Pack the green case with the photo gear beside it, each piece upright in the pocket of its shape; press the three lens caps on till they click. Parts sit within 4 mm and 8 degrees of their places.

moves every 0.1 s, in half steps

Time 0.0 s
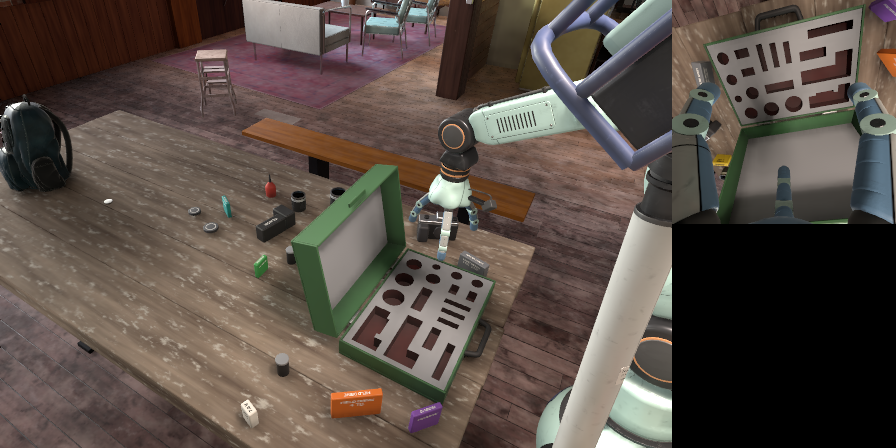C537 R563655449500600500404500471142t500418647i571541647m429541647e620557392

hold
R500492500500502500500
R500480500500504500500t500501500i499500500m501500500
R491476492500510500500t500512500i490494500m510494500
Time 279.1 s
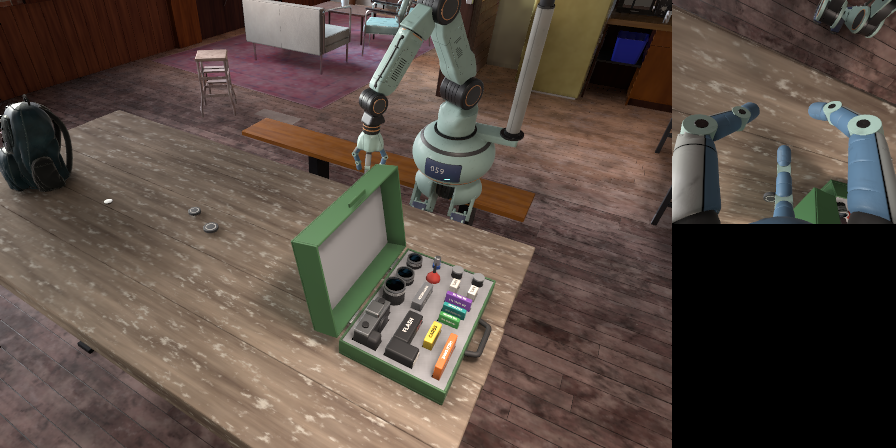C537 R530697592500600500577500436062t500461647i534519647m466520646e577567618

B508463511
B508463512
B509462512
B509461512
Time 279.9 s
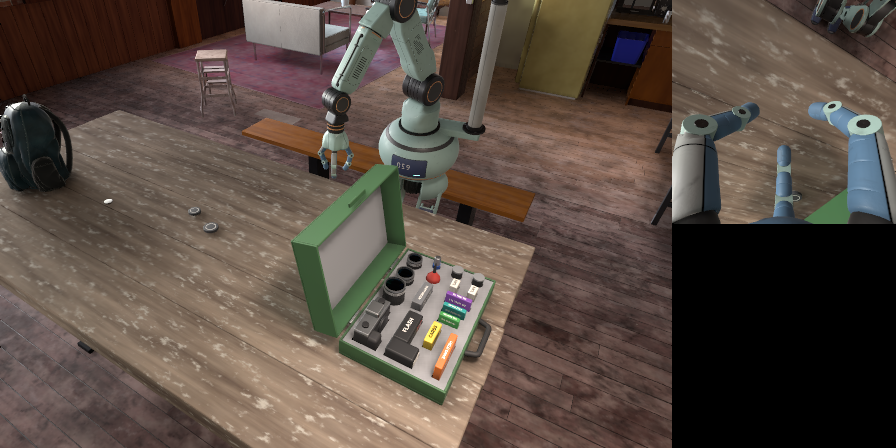C537 R502697593500600500581500442062t500461647i534519647m466520646e546567624

B509459512
B509460512
B509461512
B509461512
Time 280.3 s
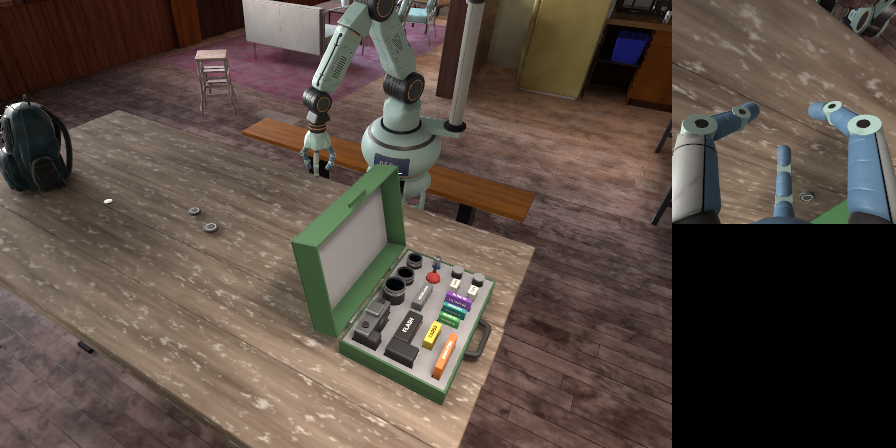C537 R484697594500600500584500445062t500461647i534519647m466520646e529567625

B508462512
B508463512
B508463512
B508464511
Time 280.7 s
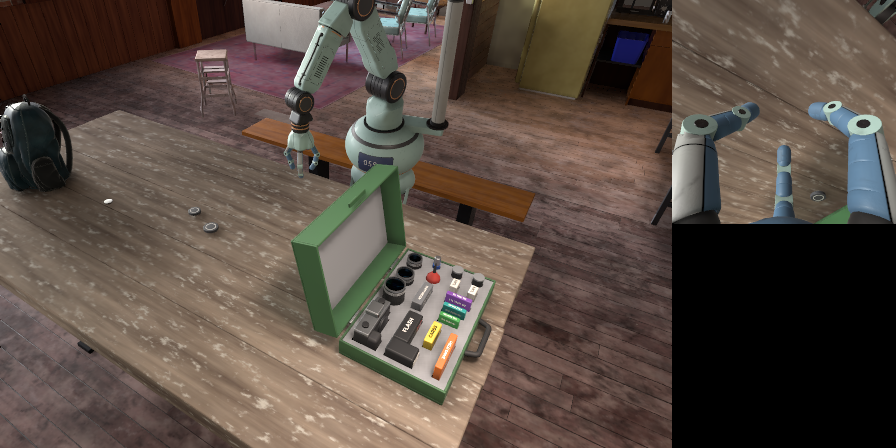C537 R470697593500600500586500448062t500461647i534519647m466520646e514567627

B507466510
B507468510
B507469510
B506470509
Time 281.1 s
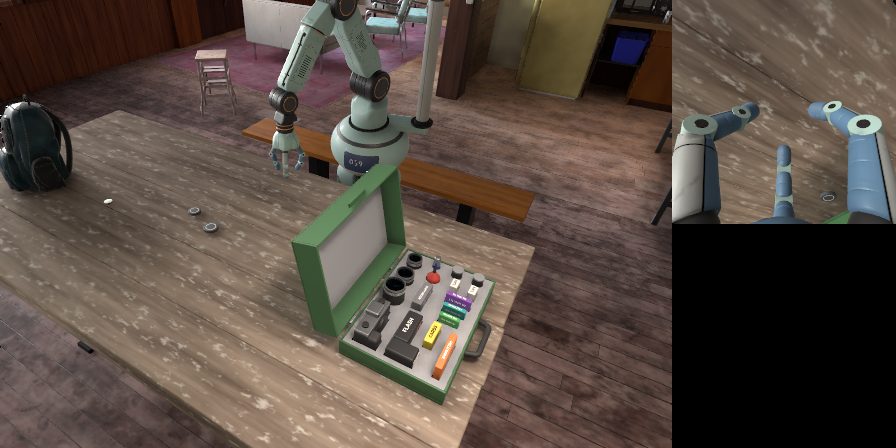C537 R459697592500600500587500451062t500461647i534519647m466520646e500567627

B506471509
B506473508
B506475508
R500500500 B505477507
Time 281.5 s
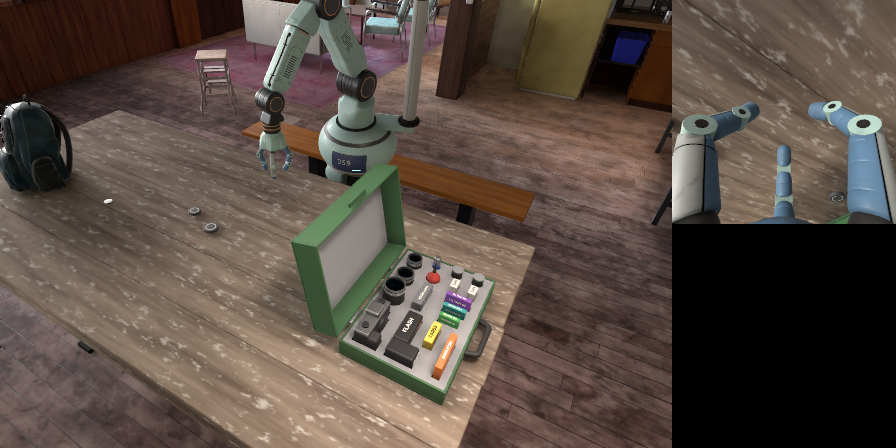C537 R447697591500600500588500453062t500461647i534519647m466520646e489567627

B504479507
B504481506
B503483505
B503485504
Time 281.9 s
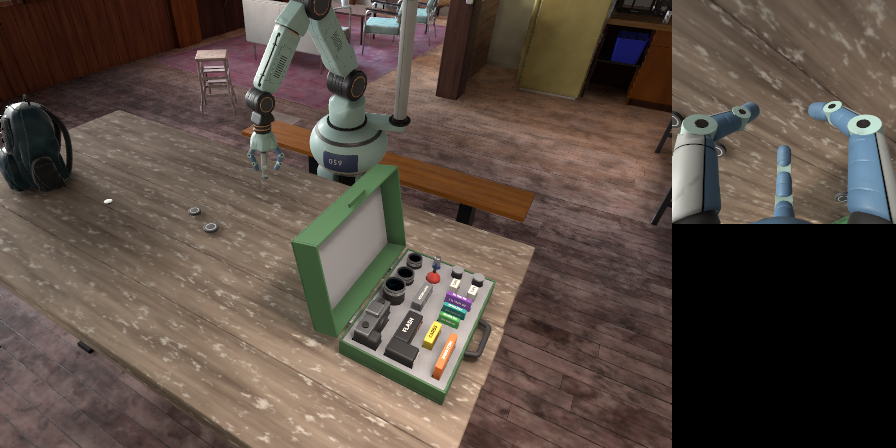C537 R440697591500600500589500455062t500461647i534519647m466520646e481567627

B503488504
B502490503
B502492503
B501494502
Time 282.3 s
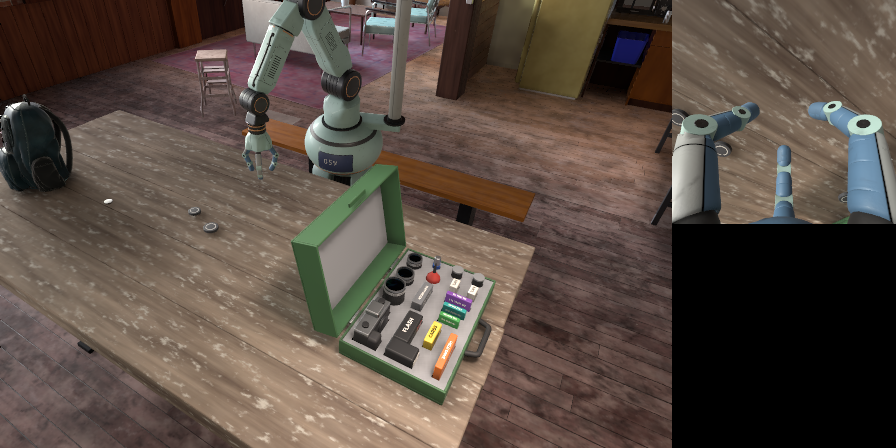C537 R436697590500600500590500456062t500461647i534519647m466520646e476567627

B501496501
hold
hold
hold
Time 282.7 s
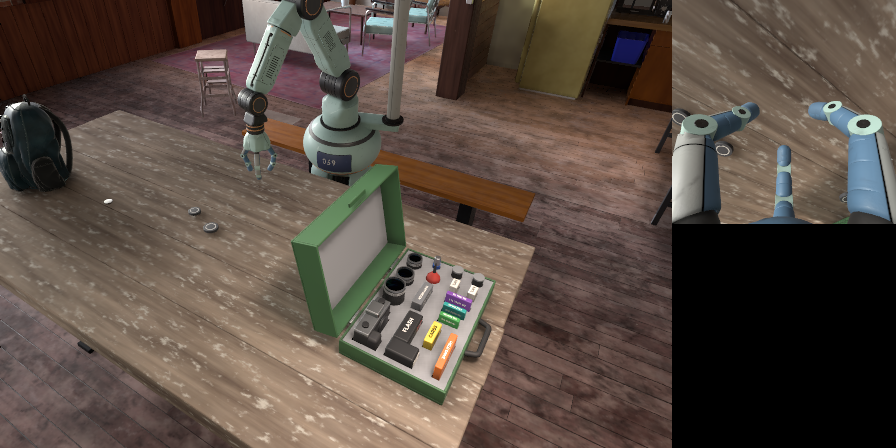C537 R435697590500600500590500456062t500461647i534519647m466520646e475567627

hold
hold
R496488499501500502500
R488476496501498504500
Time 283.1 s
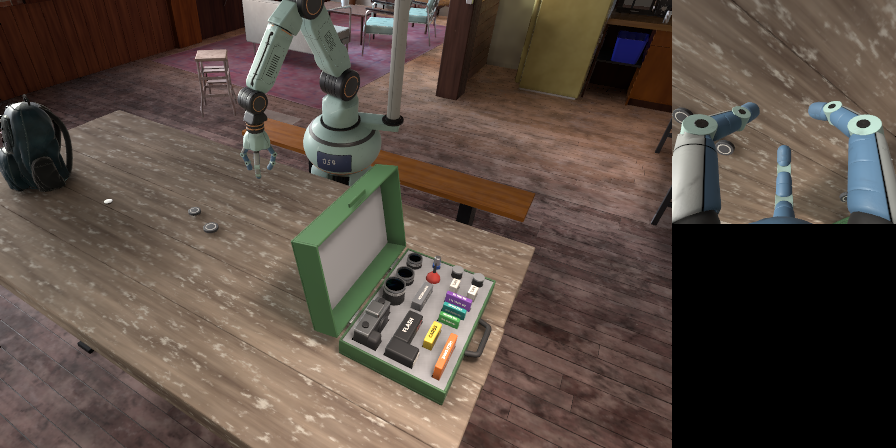C537 R434696590499600500590501456062t500461647i534519647m466520646e476566627

R466478486503496509500
R442486478504494513500
R418498469506492517500
R406508464506492517500
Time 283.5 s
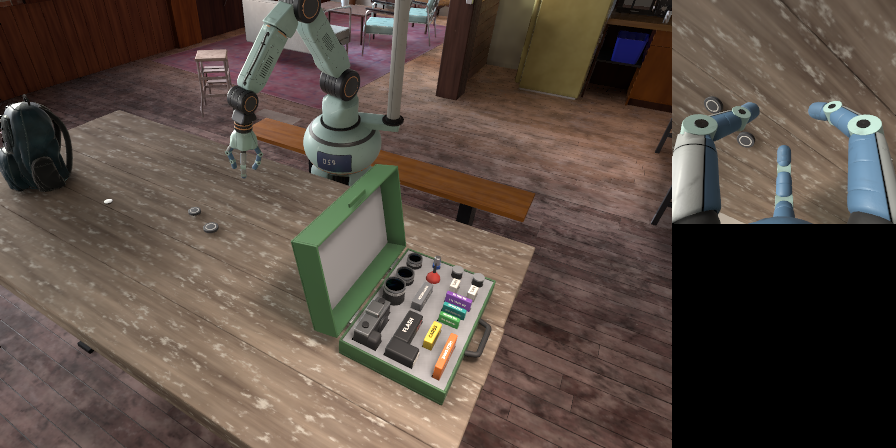C537 R420694585489599504591511461063t500461647i534520647m466520646e473569625

R401518464506492517500
R401526464506492519500
R401534464506494519500
R404542465506494517500
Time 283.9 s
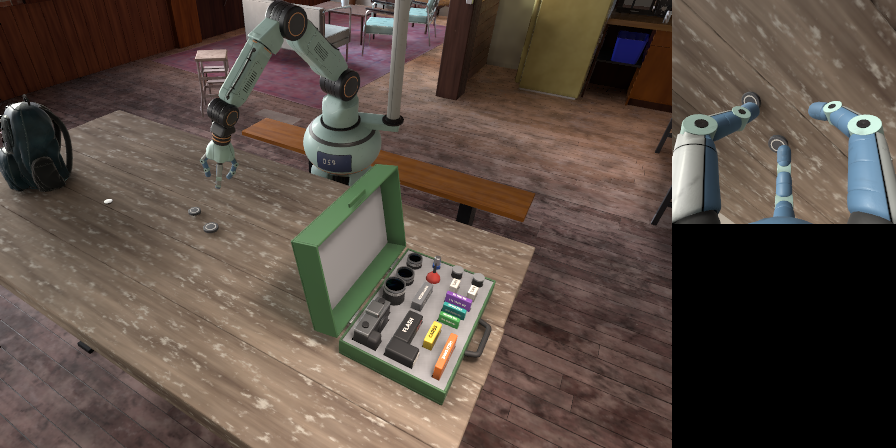C537 R398700577477597508591524467063t500461647i534520647m466520646e463580617

R409550468506492517500
R416554469506492517500
R430552475505494515500
R448544484502496512500
